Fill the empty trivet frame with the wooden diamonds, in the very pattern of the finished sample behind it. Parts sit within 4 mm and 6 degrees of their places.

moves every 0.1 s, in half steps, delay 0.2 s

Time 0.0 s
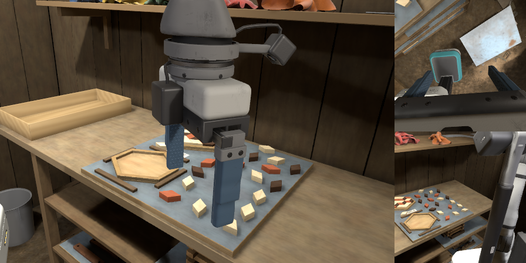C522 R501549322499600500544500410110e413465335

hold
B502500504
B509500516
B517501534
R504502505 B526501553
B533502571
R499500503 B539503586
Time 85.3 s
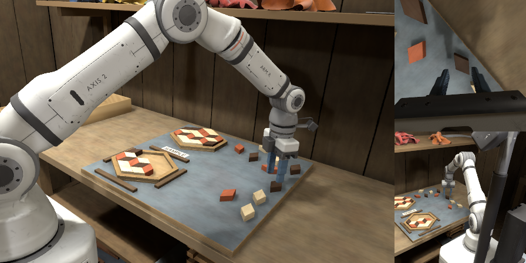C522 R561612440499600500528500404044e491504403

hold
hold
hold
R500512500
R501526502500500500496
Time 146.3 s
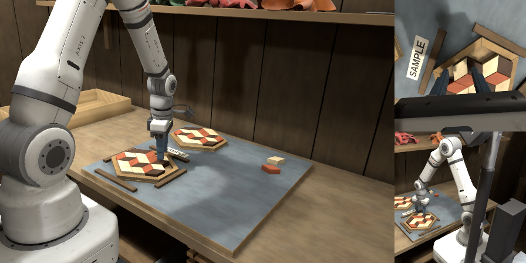C522 R476612470500600501487501401045e451478422

R579492508499484498500
R599496509499480498500
R609498511500478500500
R613500511500478500500
R613500511500478500500
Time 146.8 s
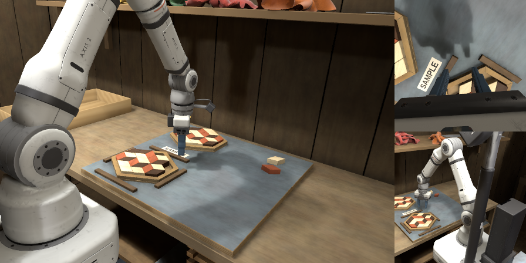C522 R494609472500600500500500400045e458479421

R613500511499476498500
R613498511499476498500
R612500509499476498500
R613500511500478500500
R613500511500478500500
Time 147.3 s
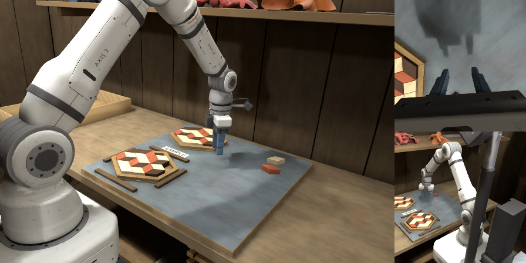C522 R523609475500600500521500402045e473488424

R613500511501478497500
R612500509501476497500
R611500510499476498500
R604504511500478500500
R593508510500482500500
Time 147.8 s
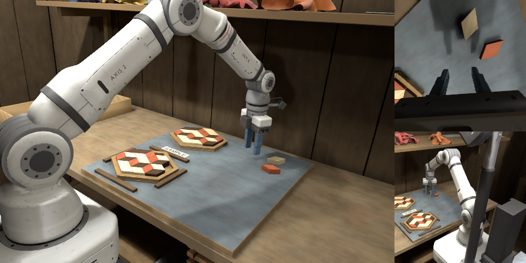C522 R549609478500600500538500408045e488502427

R570512507501486497500
R548516504501490497500
R523512502
hold
hold
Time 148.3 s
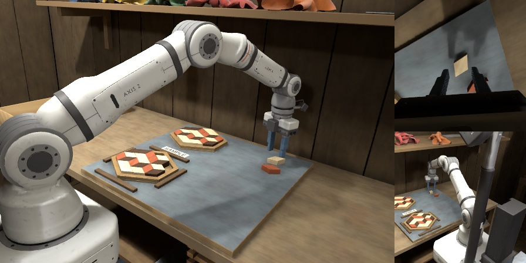C522 R570611480500600500552500414045e500519429

hold
hold
R500514500
R500526500500502500496
R500528500
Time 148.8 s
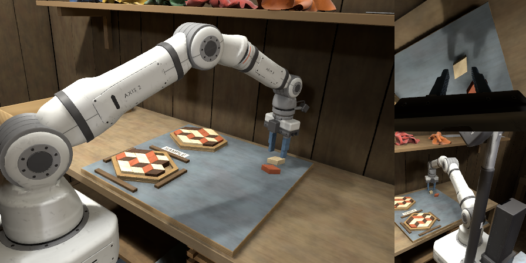C522 R571612480500600500552500415045e501520429

R500518500
R500508500
hold
hold
R500498500500500500460
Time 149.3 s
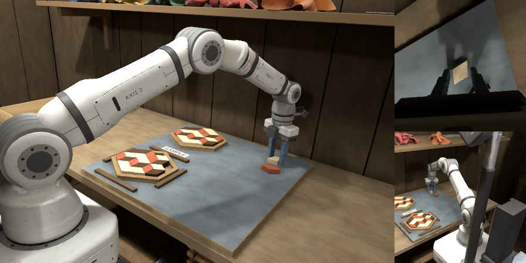C522 R572617480500600500551500414041e502523430

hold
hold
hold
R499496498
R499482498
R497464499
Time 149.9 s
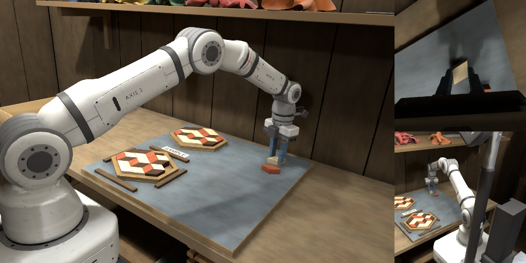C522 R572617480500600500551500414030e502523430

R485456500500502500500
R469458499500506500500
R443470500500510500500
R418482499500516500500
R398492499500520500500
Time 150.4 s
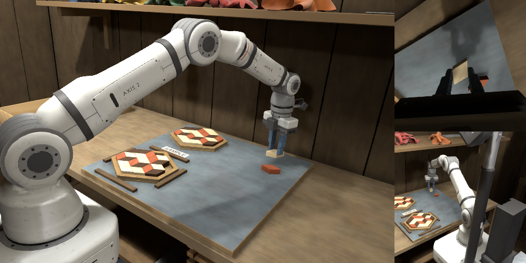C522 R569609480500600500550500413030e499517429

R387496499501522502500
R383500499499522503500
R383500499499522503500
R385500498500524500500
R385498498500524500500
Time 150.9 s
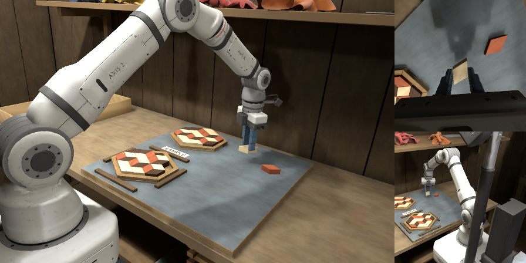C522 R544607480500600500535500406030e485499427

R383500499501522502500
R383500499501522502500
R383500499499522503500
R383498499499524503500
R385498498500524500500
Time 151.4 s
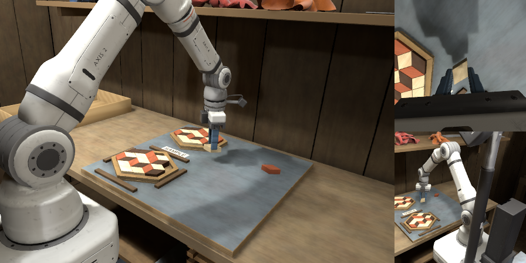C522 R514607480500600500515500401030e469487426

R386500498500522500500
R394502499501520502500
R405506500501518502500
R428508501501514502500
R449510499498510501500
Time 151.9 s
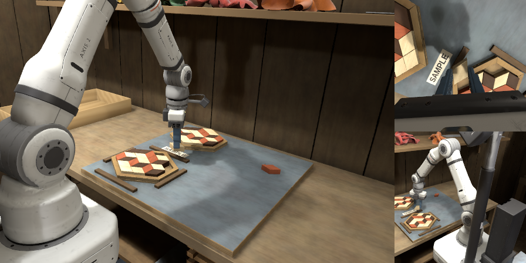C522 R485607479500600500495500400030e454480424

R473508499
R491504500500502500500
hold
R502498499
hold
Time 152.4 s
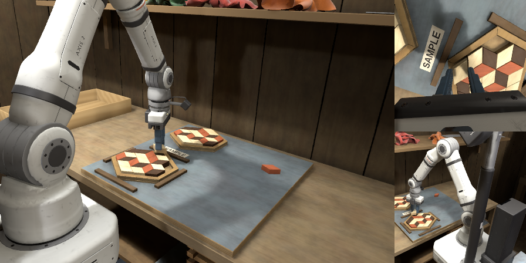C522 R473609479500600500487500401030e449479425

hold
R500504500
R500510500
R499514498501498502500
R496518495
R496518495500500500500
